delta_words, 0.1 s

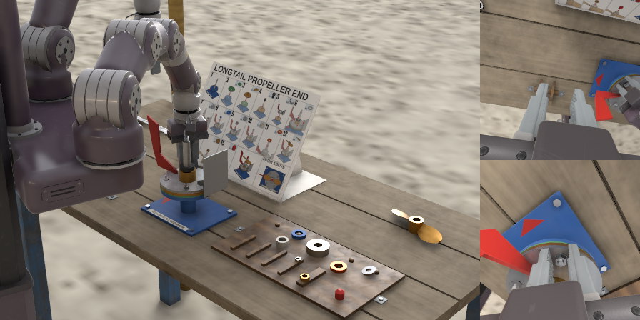R -136 841 1795, 0 100 0, 94 0 34, 22. L -243 638 1974, 0 100 0, 71 0 -71, 30. Base. Camera 945, 0 42 91, 100 0 0

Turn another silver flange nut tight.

R left 3 up 1 near 2 ccw 28 L right 0 B500500500
